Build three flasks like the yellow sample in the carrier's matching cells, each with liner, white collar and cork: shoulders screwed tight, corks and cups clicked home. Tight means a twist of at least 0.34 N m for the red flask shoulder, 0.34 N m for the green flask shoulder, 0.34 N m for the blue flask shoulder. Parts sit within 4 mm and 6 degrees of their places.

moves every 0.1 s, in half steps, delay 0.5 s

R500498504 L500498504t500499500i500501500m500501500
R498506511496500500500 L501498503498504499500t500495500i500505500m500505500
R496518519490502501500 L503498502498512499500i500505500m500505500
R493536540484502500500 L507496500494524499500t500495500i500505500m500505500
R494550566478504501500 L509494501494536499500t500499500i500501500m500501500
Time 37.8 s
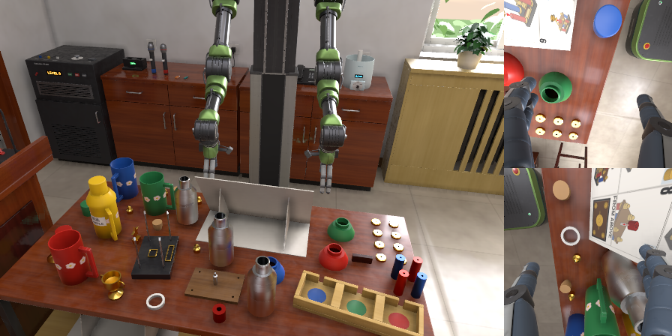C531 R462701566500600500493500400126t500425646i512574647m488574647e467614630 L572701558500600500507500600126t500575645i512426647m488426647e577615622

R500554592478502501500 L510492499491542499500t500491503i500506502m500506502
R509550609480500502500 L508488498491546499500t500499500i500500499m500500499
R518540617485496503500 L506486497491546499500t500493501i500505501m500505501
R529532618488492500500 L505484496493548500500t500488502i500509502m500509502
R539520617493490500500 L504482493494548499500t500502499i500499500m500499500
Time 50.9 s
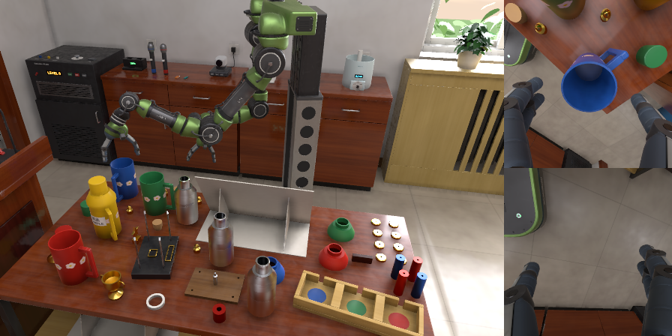C531 R432764703479598495405478478126t500425646i512574647m488574647e510693721 L364697593501600500415501448116t500567646i512434647m488434647e459672607

L494558510t500496500i500504500m500504500
L496574507t500496500i500504500m500504500
L501572503t500496500i500504500m500504500
L502556501t500496500i500504500m500504500
L503530499t500496500i500504500m500504500
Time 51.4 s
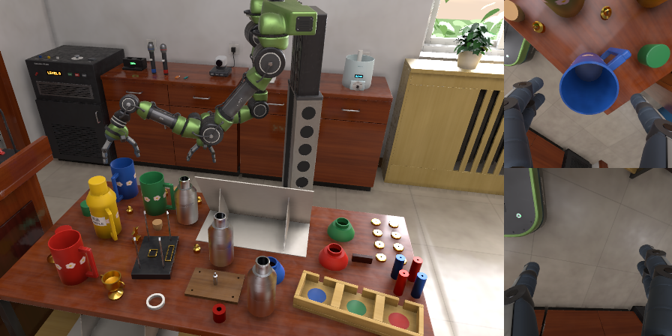C531 R432764703479598495405478478126t500425646i512574647m488574647e510693721 L364699593500600500414500448113t500566646i512436647m488436647e460673607

Lt500496500i500504500m500504500
L503502499t500496500i500504500m500504500
Lt500496500i500504500m500504500
Lt500499500i500504500m500504500
Lt500502500i500504500m500504500
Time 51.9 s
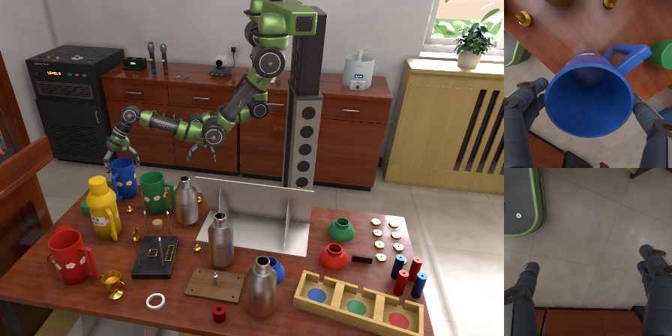C531 R432764703479598495405478478126t500425646i512574647m488574647e510693721 L363712594500600500414500449101t500559646i512442647m488442647e462675608

L502498501500498500500i500499500m500499500
Lt500486500i500508500m500508500
Lt500471499i500519500m500519500
Lt500461495i500529498m500529498
L503498499499502502500t500465495i500529498m500529498
L503496499t500464494i500532497m500532497
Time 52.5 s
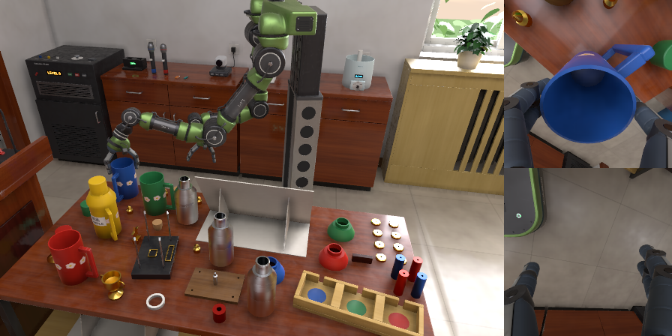C531 R432764703479598495405478478126t500425646i512574647m488574647e510693721 L363713594500600500414500449093t500557646i512447647m488447647e463675608

L503486499
L502468501500500500500
L502440501
L502410501
L502390501
L502382501
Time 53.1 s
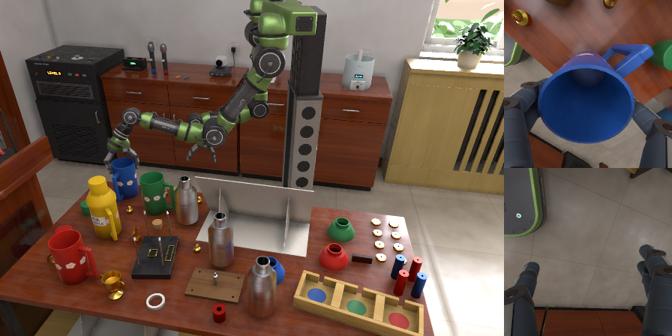C531 R432764703479598495405478478126t500425646i512574647m488574647e510693721 L363713594499600500414499449087t500552645i512447647m488447647e463675608

L502394501
L502414501
L502442501
L503468499
hold
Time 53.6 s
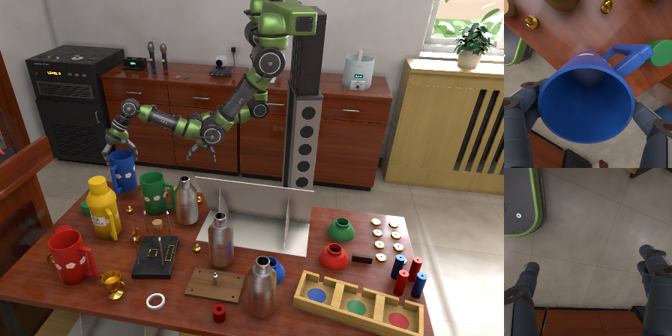C531 R432764703479598495405478478126t500425646i512574647m488574647e510693721 L363701594499600500414499448087t500552645i512448647m488448647e460673608

hold
hold
L502496501
R502488501e497490498 L502488501e497488501
R502472501e497474498 L502472501e497472501
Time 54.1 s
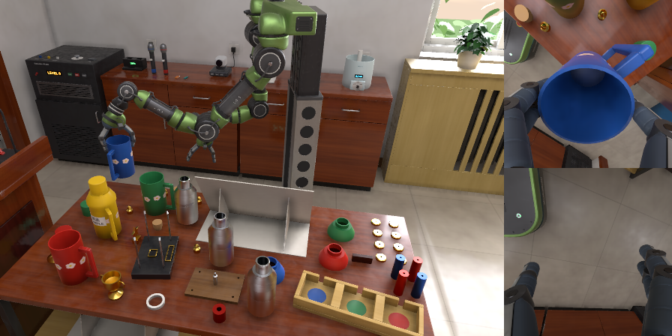C531 R432764703479598495405478478126t500425646i512574647m488574647e510693721 L363685594499600500414499449087t500552645i512448647m488448647e455669607

R500452500e498458499 L502452501e497454501
R503440499e498448499 L503438499e496444500
R503436499e498444499 L503434499e496440500
R503442499e497444498 L503440499e498442499
R502458501e494450499 L502456501e502450501
hold
